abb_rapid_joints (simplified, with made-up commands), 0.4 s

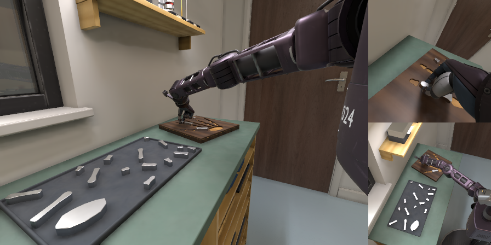R joints 80 45 -110 24 71 -58 107, 563 -596 36, 31 -7 -95, -28 -96 -2, 3, tips 13 27 105, 14 47 106, 6 37 59, -8 34 52, -18 34 47. Torso joints 631. Base. Camera 202 182 260, 40 -88 -26, -91 -40 -2
MoveAbsJ [80.1,45.0,-109.9,23.8,71.5,-57.7,106.9], v10, fine, tool0;
g_MoveTo 2.6;
Set_thumb [12.8,26.7,104.7];
Set_index [13.6,47.2,105.6];
Set_middle [5.6,36.6,58.5];
Set_ring [-7.9,34.1,52.5];
Set_little [-18.2,33.6,47.1];
Set_torso [630.5];
Set_base [0.0,0.0,0.0];

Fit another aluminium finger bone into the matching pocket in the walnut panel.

MoveAbsJ [79.7,44.4,-109.7,22.6,71.8,-57.6,106.4], v20, fine, tool0;
g_MoveTo 10.2;
Set_thumb [12.4,18.9,104.6];
Set_index [13.0,56.0,105.6];
Set_middle [5.6,36.6,58.4];
Set_ring [-8.0,34.1,52.4];
Set_little [-18.0,33.2,47.4];
Set_base [0.1,0.1,0.0];
